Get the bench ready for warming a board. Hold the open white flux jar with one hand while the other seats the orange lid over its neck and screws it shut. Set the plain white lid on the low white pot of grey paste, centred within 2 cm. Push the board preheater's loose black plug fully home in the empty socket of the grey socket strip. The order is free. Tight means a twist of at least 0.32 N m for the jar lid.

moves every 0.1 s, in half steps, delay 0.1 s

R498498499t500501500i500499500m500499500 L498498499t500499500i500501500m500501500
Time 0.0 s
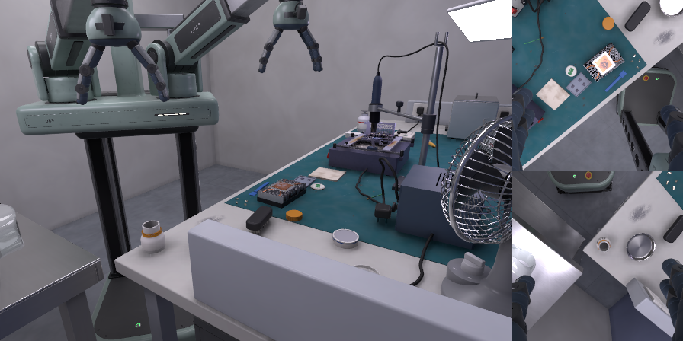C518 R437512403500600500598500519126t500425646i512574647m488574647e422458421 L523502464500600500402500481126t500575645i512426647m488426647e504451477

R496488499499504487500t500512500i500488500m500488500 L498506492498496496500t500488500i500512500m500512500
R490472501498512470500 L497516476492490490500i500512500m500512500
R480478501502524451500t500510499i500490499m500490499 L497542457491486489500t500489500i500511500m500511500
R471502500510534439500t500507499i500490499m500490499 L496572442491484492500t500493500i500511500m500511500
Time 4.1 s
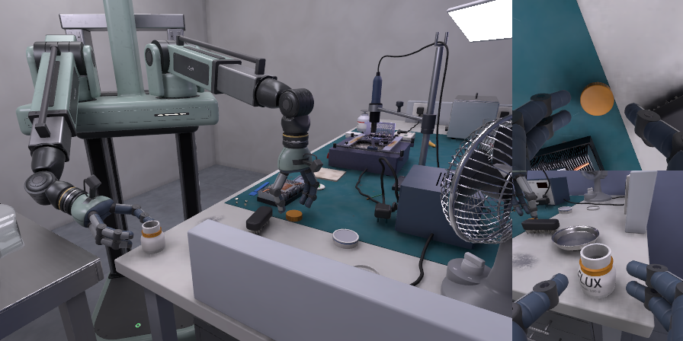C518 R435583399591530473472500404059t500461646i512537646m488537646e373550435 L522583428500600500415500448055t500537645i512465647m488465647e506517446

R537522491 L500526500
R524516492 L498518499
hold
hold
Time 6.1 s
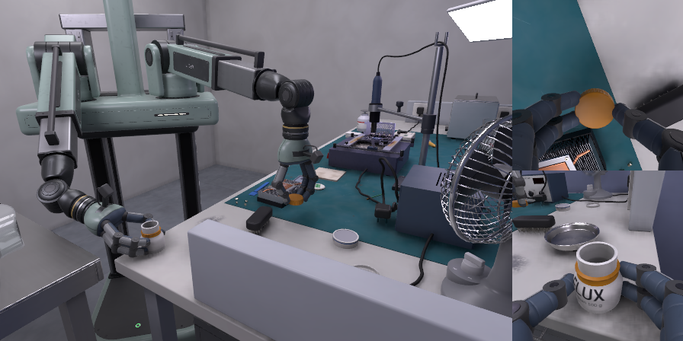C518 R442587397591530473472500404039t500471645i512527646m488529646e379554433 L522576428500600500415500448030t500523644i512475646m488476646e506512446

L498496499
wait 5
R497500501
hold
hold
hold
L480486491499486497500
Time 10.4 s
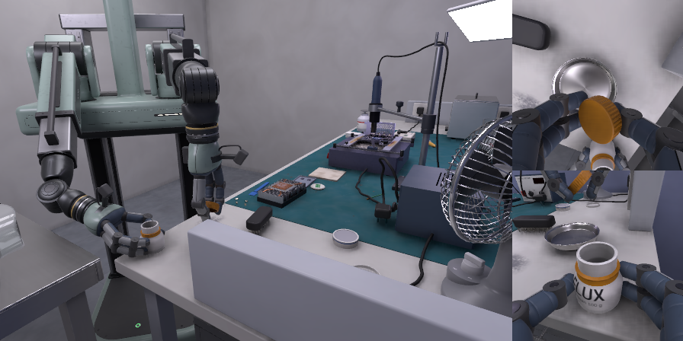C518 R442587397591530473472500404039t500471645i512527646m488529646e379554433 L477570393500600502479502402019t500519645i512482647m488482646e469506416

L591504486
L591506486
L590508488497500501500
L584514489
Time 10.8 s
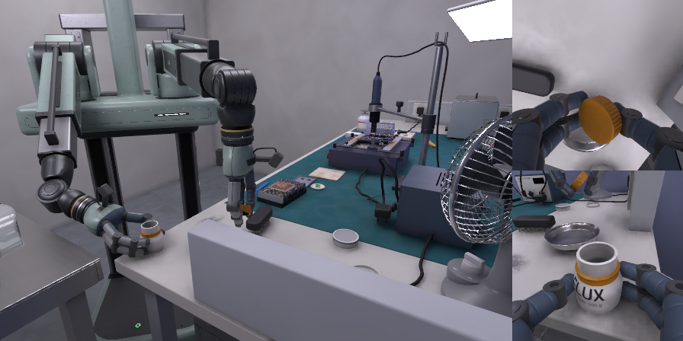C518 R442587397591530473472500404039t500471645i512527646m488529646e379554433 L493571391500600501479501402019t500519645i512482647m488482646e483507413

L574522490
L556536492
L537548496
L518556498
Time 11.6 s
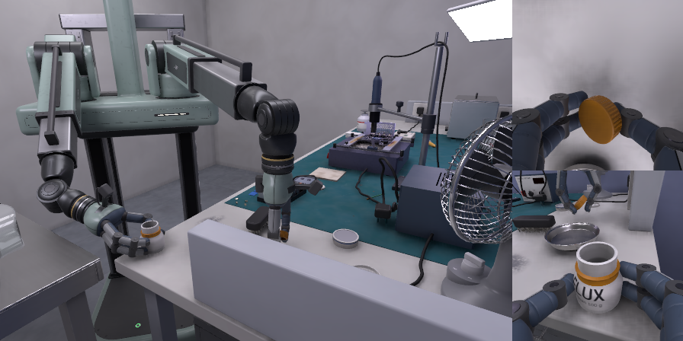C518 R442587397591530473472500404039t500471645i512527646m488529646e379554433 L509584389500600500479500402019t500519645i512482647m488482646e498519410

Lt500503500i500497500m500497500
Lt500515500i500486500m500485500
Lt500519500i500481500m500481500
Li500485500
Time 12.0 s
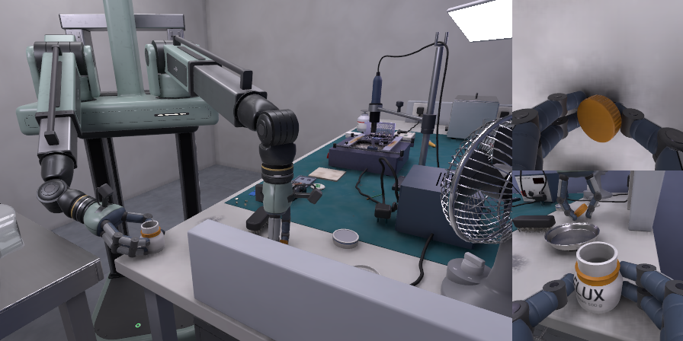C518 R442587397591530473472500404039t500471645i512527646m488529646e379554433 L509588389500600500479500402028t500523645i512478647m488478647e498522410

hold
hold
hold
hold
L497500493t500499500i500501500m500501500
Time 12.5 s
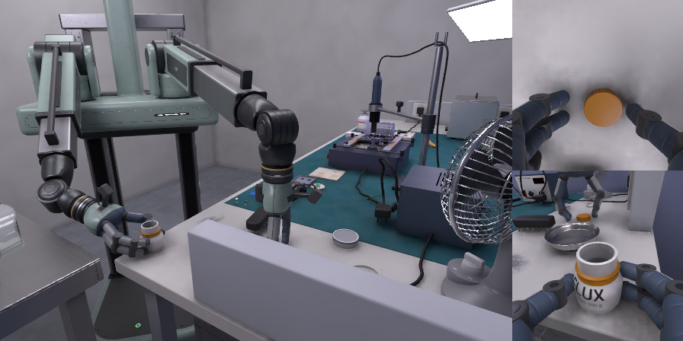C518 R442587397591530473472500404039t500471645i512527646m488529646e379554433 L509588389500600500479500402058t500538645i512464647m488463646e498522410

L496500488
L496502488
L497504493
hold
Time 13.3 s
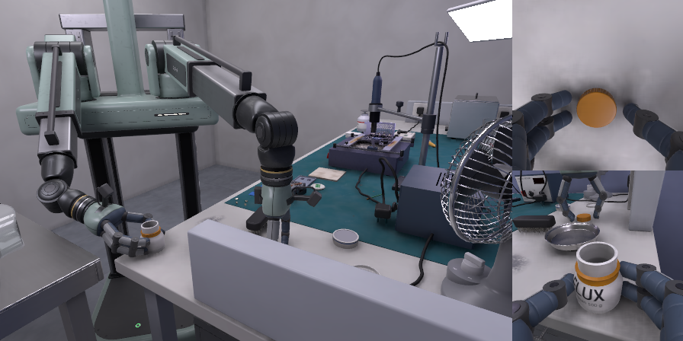C518 R442587398591530473472500404039t500471645i512527646m488529646e379554433 L509589387500600500479500402046t500532646i512468647m488469647e497522408

Lt500495500i500504500m500504500
Lt500490497i500508498m500507498
Lt500476490i500518494m500517494
Lt500465482i500528489m500527489
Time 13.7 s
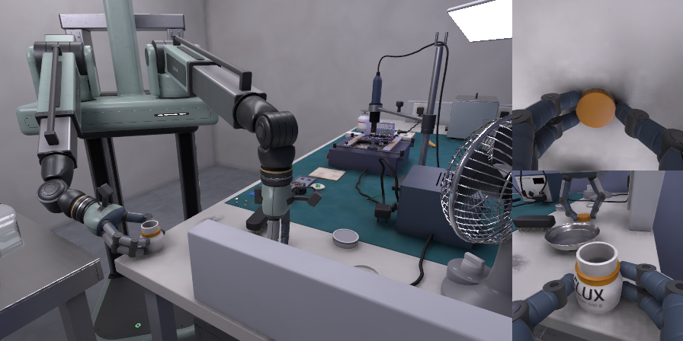C518 R442587398591530473472500404039t500471645i512527646m488529646e379554433 L509589387500600500479500402033t500525645i512475646m488475646e497522408

Lm500527489
Rt500536484m500469488 L500486500t500467483i500528489m500528489
L500462500
L500440500t500468484
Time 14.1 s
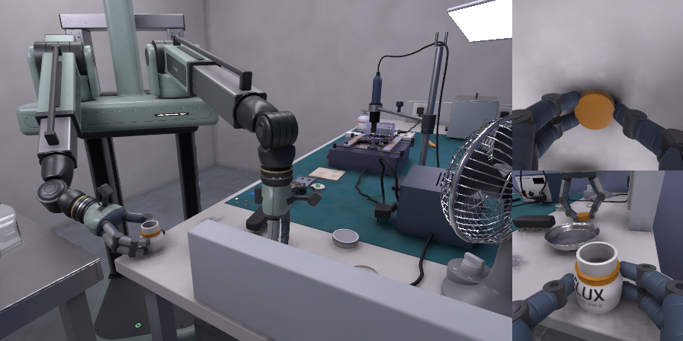C518 R442587397591530473472500404039t500471645i512527646m488529646e379554433 L509588387500600500479500402030t500523644i512476646m488476646e497522408

L499428502
L499440502
hold
L498486499
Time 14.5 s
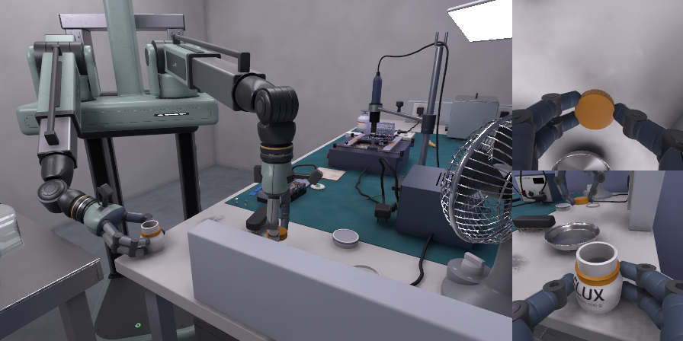C518 R442587397591530473472500404039t500471645i512527646m488529646e379554433 L509577387500600500479500402030t500523644i512476646m488476646e497513409

hold
hold
L500498500
L487490501500498500500
L465476505498494499500
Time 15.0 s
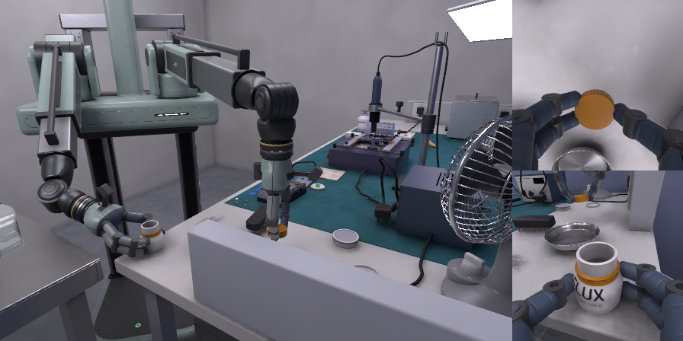C518 R442587397591530473472500404039t500471645i512527646m488529646e379554433 L509576387500600500479500402030t500523644i512476646m488476646e497512409

L436466510497492498500
L406464514497492498500
L390470517
L381476516498496499500
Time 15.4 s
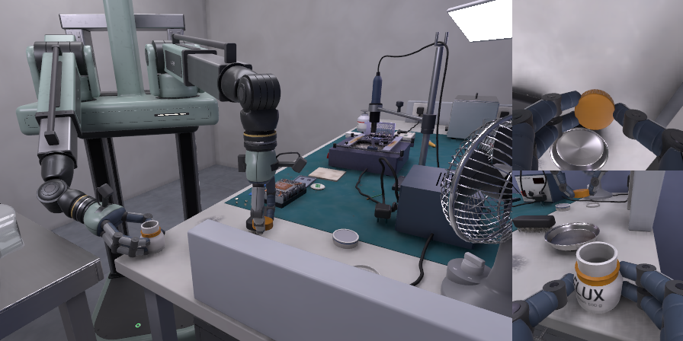C518 R442587397591530473472500404039t500471645i512527646m488529646e379554433 L500572388501600498483499402030t500523644i512476646m488476646e488508412

L380480518
L378484517500498500500
L378486517
L378490517
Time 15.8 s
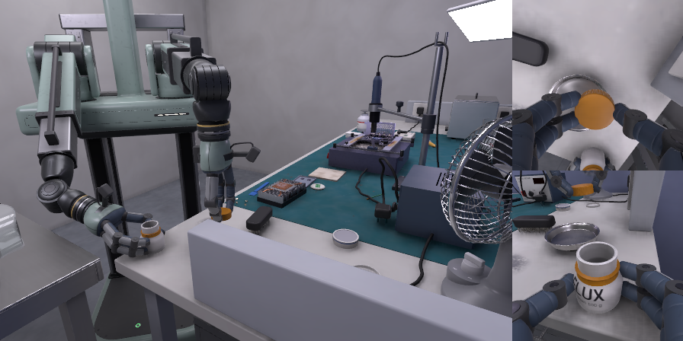C518 R442587397591530473472500404039t500471645i512527646m488529646e379554433 L479568391502600498485498401030t500523644i512476646m488476646e470505416

L378494517502498501500
L378498517
L386504515504498501500
L402510514504498501500
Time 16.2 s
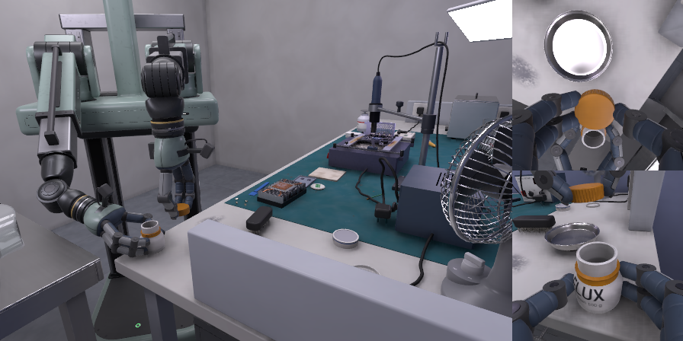C518 R442587397591530473472500404039t500471645i512527646m488529646e379554433 L457567394502600498485499401030t500523644i512476646m488476646e452504420

L430512511504496501500
L462508506
L486502503
hold
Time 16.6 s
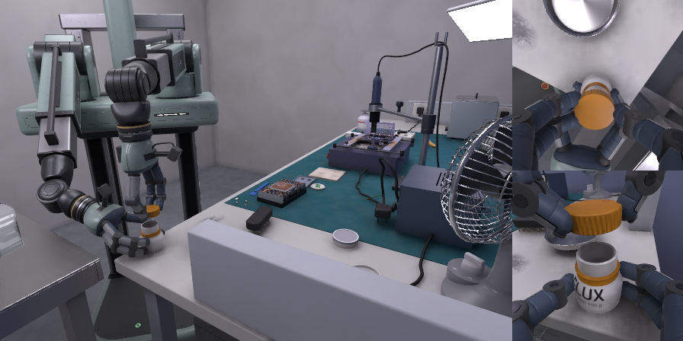C518 R442587397591530473472500404039t500471645i512527646m488529646e379554433 L444569396502600501487501401030t500523644i512476646m488476646e440505421

hold
hold
L500510500502500501500
L498522499
L498528499503502502500
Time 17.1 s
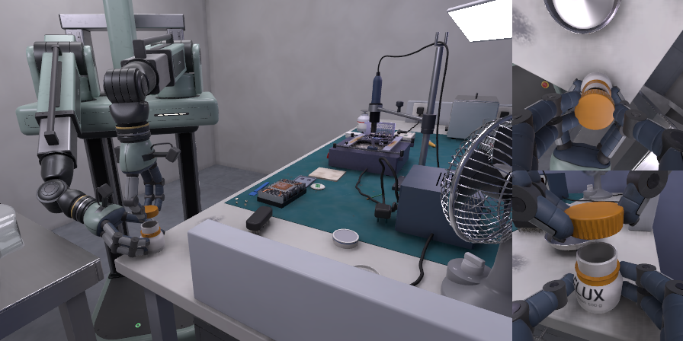C518 R442587397591530473472500404039t500471645i512527646m488529646e379554433 L443569396502600501487501401030t500523644i512476646m488476646e440505421

L498528499
L501522498
L501518498
L500510500
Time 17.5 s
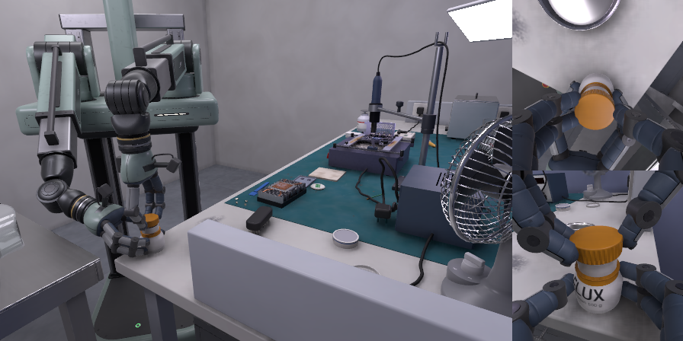C518 R442587397591530473472500404039t500471645i512527646m488529646e379554433 L443574396501600503487503401030t500523644i512476646m488476646e441510419

hold
hold
hold
L500502500
L500506500500502500500t500468485i500529488m500529488
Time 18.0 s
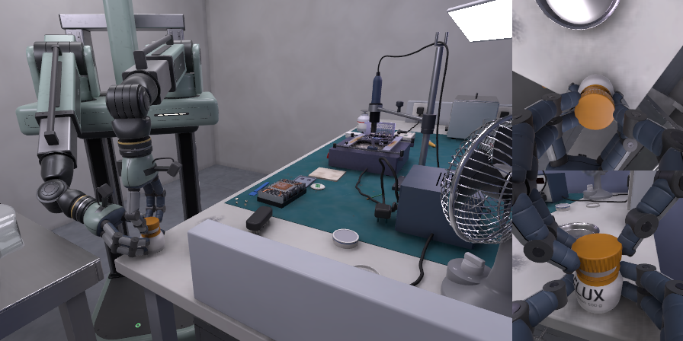C518 R442587397591530473472500404039t500471645i512527646m488529646e379554433 L443576396501600502487502401030t500523644i512476646m488476646e441511419

L500506500500518500500
L498504499500540500500
L497502501500568500500
L496502499500588500500
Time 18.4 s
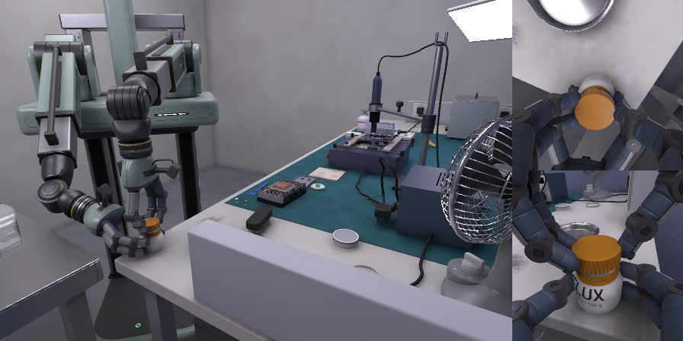C518 R442587397591530473472499404039t500471645i512527646m488529646e379554433 L443577396501600503477503403030t500523644i512476646m488476646e440511419

L496502499500608500500
L494502501500620500500
L496502502499626502500
L496502502499628502500
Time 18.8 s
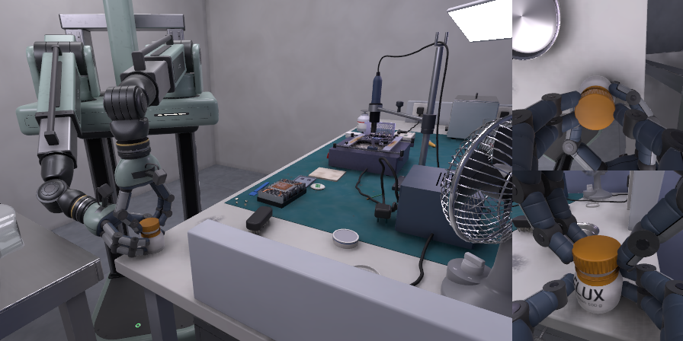C518 R442587397591530473472499404039t500471645i512527646m488529646e379554433 L443577396503600502427503432030t500523644i512476646m488476646e439511420

L498502503499628502500
L498502503499628502500
L498502503499628502500
L498502503500628500500
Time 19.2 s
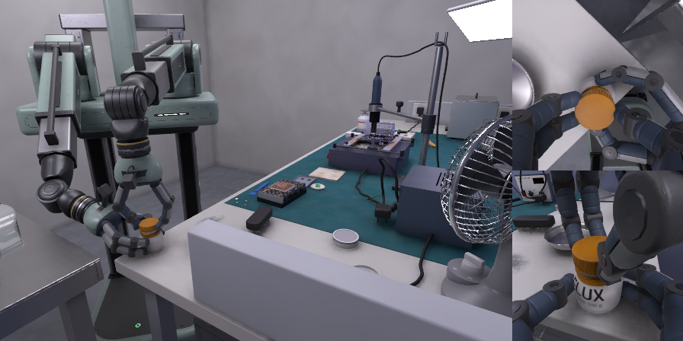C518 R442587397591530473472499404039t500471645i512527646m488529646e379554433 L442577397503600500400503501030t500523644i512476646m488476646e439511422

L499502502500628500500
L501502503500628500500
L501502503501628503500
L501502503502630501500
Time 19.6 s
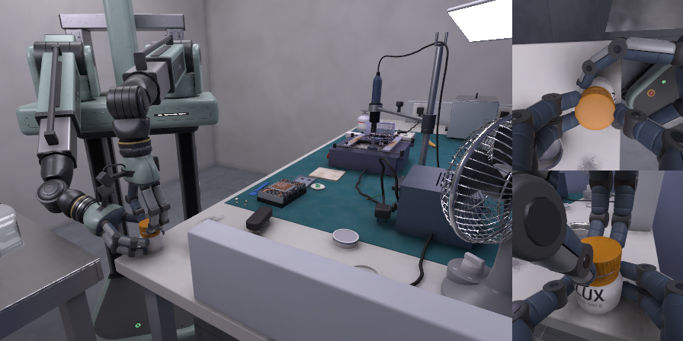C518 R442587397591530473472500404039t500471645i512527646m488529646e379554433 L442577397502600498429503570030t500523644i512476646m488476646e439511423

L502502501502630501500
L502502501500628500500
L502502501502628501500
L502502501502628501500
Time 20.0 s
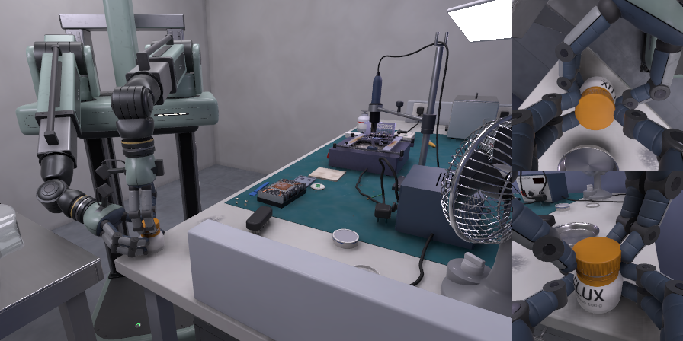C518 R442587397591530473472500404039t500471645i512527646m488529646e379554433 L443577397500600497498503600030t500523644i512476646m488476646e441512424

L503502499502628501500
L503502499500628500500
L501502498500628500500
L501502498500630500500
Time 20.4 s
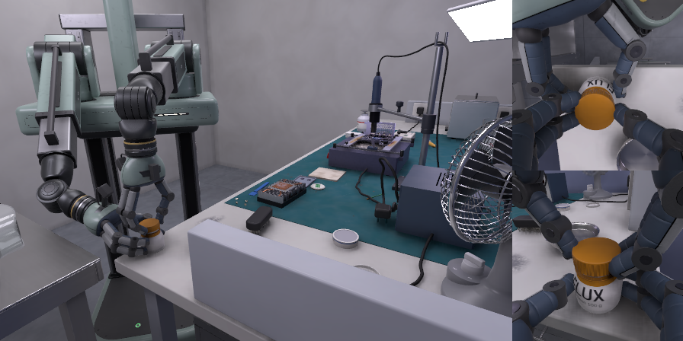C518 R442587398591530473472499404039t500471645i512527646m488529646e379554433 L443577397498600499568502574030t500523644i512476646m488476646e442512423

L502502497502630501500
L502502497502626501500
L499502497500614500500
L499502497500600500500
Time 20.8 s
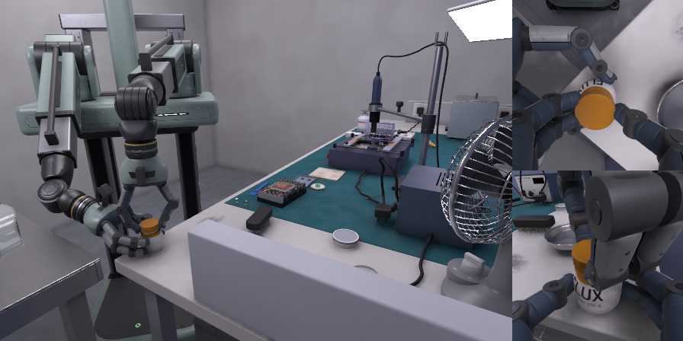C518 R442587397591530473471499404039t500471645i512526646m488529646e379554433 L444577397498600501600502506030t500523644i512476646m488476646e443512421

L498502499500582500500
Ri500475491 L498502499500566500500
L498502499500544500500
hold
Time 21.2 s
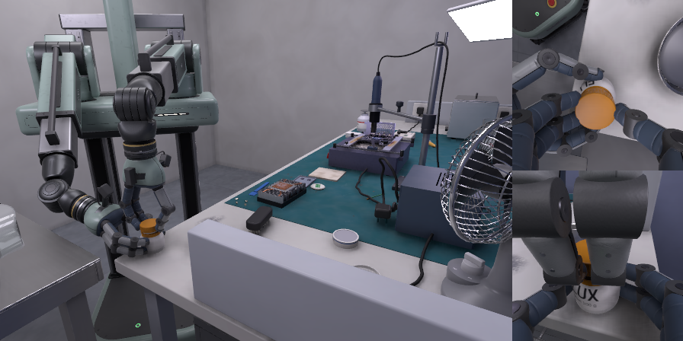C518 R442587397591530471470500405039t500470646i512525645m488527645e379554434 L444577397498600502590502457030t500523644i512476646m488477645e442512420

Ri500476493m500473491
hold
hold
Rt500521494i500488498m500486497 Lt500483494i500515496m500514496
Rt500499500i500499500m500499500 Lt500500499i500501500m500501500
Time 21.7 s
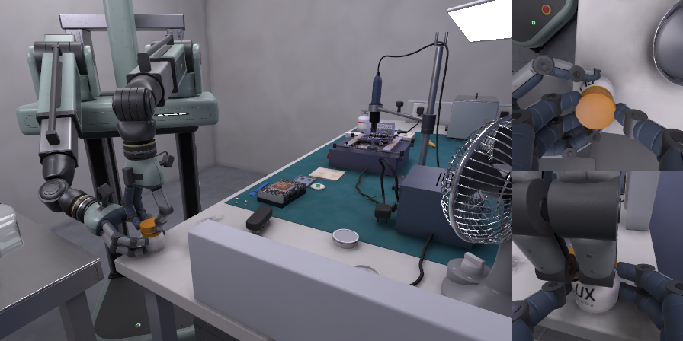C518 R441587397591530470469500405038t500469646i512525645m488526644e379554434 L444577397498600502587502450030t500523644i512476646m488477645e442512420

Rt500498500i500502500m500502500 Lt500502500i500498500m500498500
Rt500496500i500503500m500504500 Lt500503500i500496500m500496500
Rt500492500i500509501m500509501 Lt500505500i500494500m500493500
Rt500493499i500511501m500511501 Lt500506501i500494501m500493501
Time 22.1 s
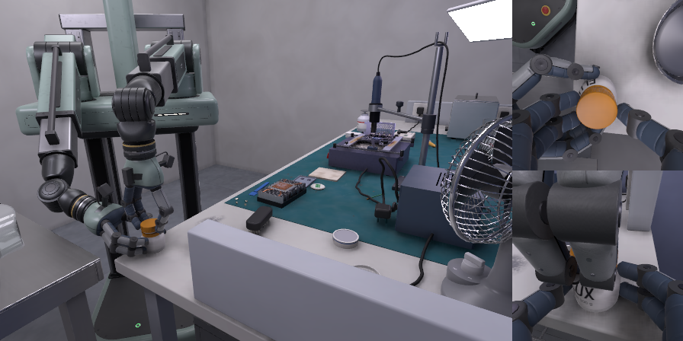C518 R442587398591530472471500404044t500466646i512528645m488529645e379554434 L444578397498600502586502448035t500527645i512474646m488475646e442512420

Rt500496499m500507501 Li500497501
Rm500503501 Lt500502501
R497498501 L500494500t500505500i500495500m500495500
R494496501 L500486500
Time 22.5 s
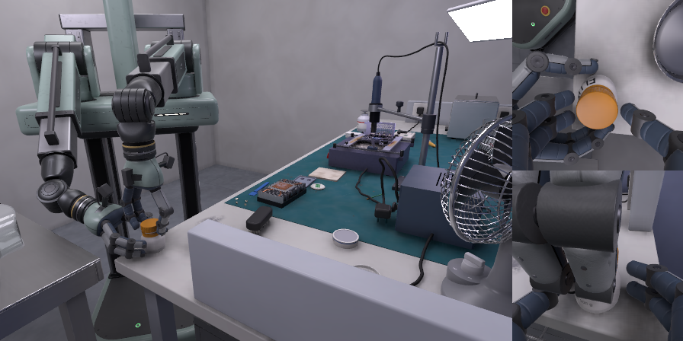C518 R442587397591530473472500404060t500460645i512538646m488538646e379554433 L443578397498600502585503448047t500533645i512469647m488469647e442512420

R488492504 L500474500m500496500
R481488507 L500458500
R470480509 L506456499495490504500t500507500i500493500m500493500
R458474513 L514462500483474510500i500494500
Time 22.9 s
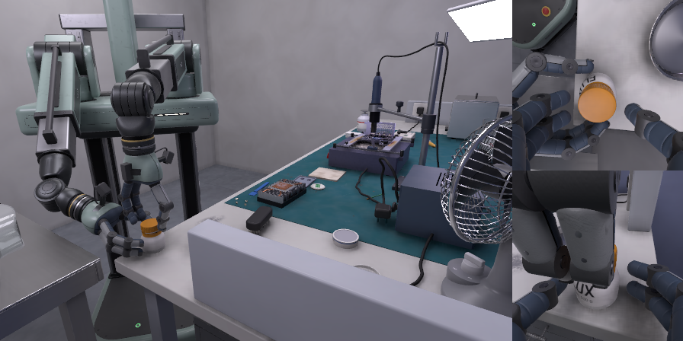C518 R440586398591530473472500404060t500460645i512538646m488538646e377553434 L443574396498600502585503448055t500537645i512464647m488465646e442509420

R453464512 L527472499474454517500t500505500
R458458513 L536480497468440522500
R463448509 L546484492466432525500
R463442509 L553488492468430527500
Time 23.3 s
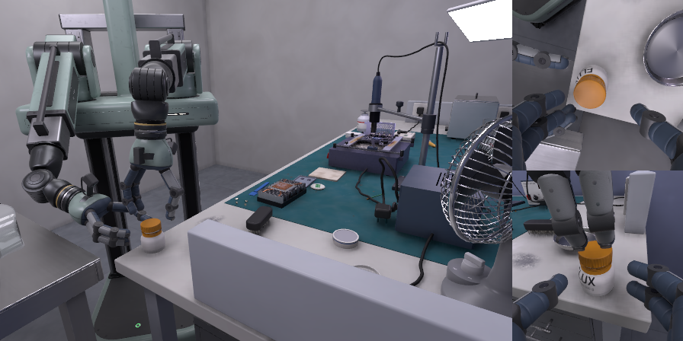C518 R433580400591530473472500404060t500460645i512538646m488538646e371548436 L447568396491599488595505468067t500543645i512459647m488459646e448505428

R463438509 L556490492469430528500
R464442510 L559492491471430529500
R473454508 L560494490472430532500
L560494490473430533500
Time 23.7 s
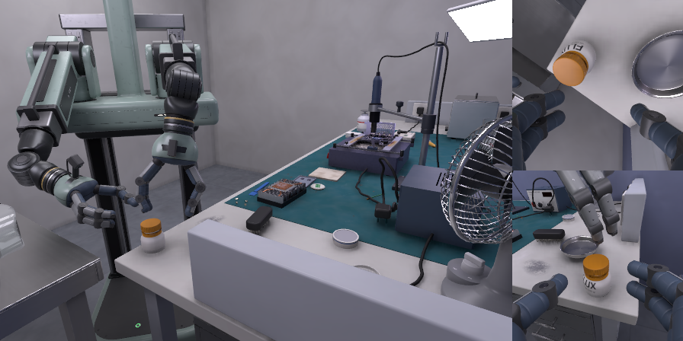C518 R426570402591530473472500404060t500460645i512538646m488538646e366539439 L456567394485592465598519508067t500543645i512459647m488458646e458507439

L562496491475430534500
L563496489475430534500
L564498487475432537500
L564498487475432537500
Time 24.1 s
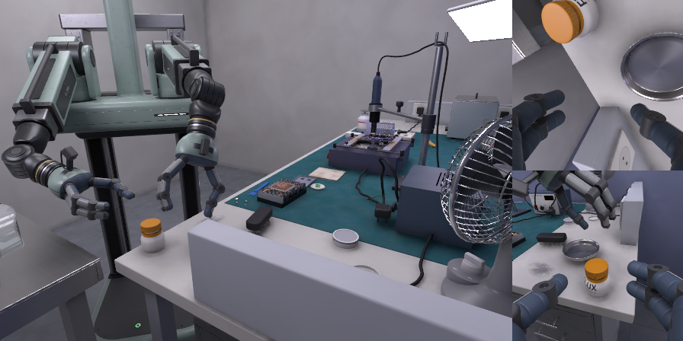C518 R424567402591530473472500404060t500460645i512538646m488538646e364536440 L467566391487582444581541542067t500543645i512458647m488458646e466511448

L564500487474432538500
L564500487474432538500
R498498499 L565502486474434538500
L568500485475434541500
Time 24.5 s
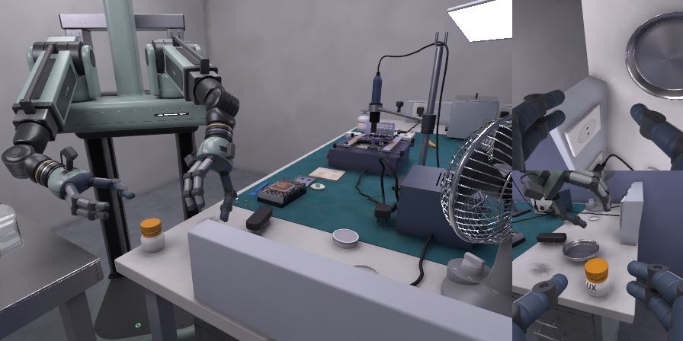C518 R424567402591530473472500404060t500460645i512538646m488538646e364536440 L479566389495570429546565561067t500543645i512458647m488458646e471516453

L568502485475436541500
R500498500 L568502485472436542500
L566504484470436540500
L567506482469436542500
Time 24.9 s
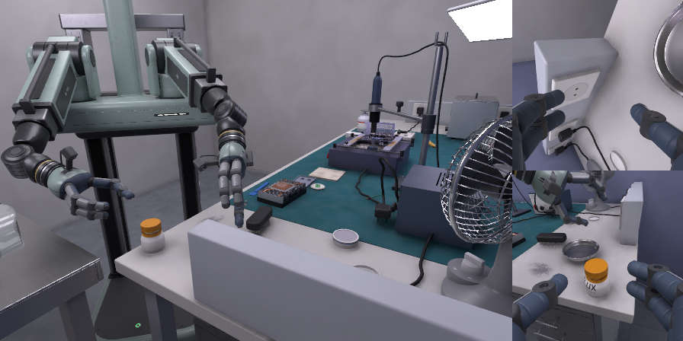C518 R424567402591530473472500404060t500460645i512538646m488538646e364536440 L491566386509559420503580559067t500543645i512458647m488458646e474522455

L567506482469438542500
L570506482468438541500
L570506482467440543500
L570508482465440541500
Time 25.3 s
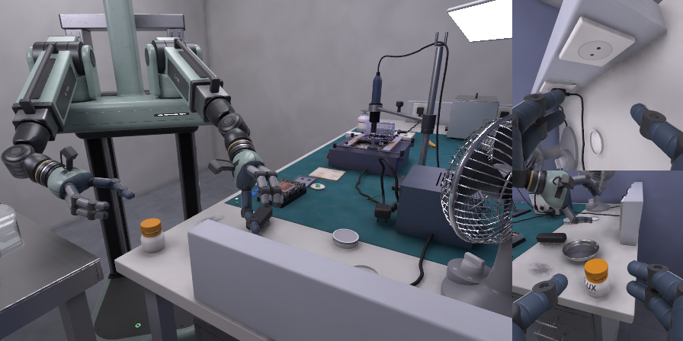C518 R424567402591530473472500404060t500460645i512538646m488538646e364536440 L504567382527548417462585537067t500543645i512458647m488458646e475528454

L570510482463440540500
L569512479463440540500
L569514479462440539500
L569514479460440538500
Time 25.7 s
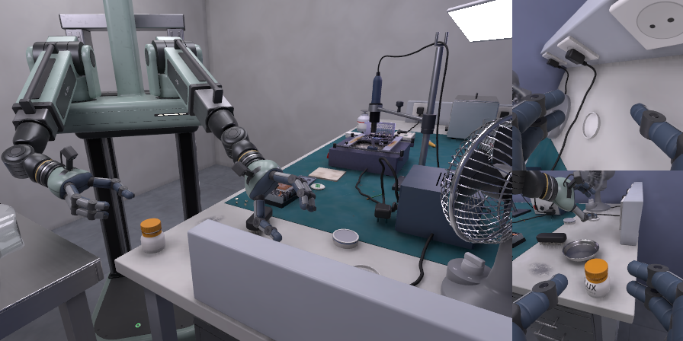C518 R424567402591530473472500404060t500460645i512538646m488538646e364536440 L517568379546540421435576500067t500543645i512458647m488458646e477534448

L569516479458440537500
L568518478458442537500
L568524478457442536500
L566528477457440536500
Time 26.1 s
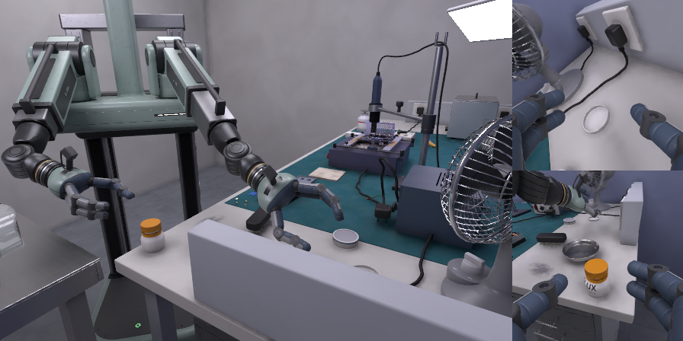C518 R424567402591530473472500404060t500460645i512538646m488538646e364536440 L529571376564534432427553458067t500543645i512458647m488458646e479540438

L561536478459442533500
L553542478461446529500
L537538484471458522500
L521522490
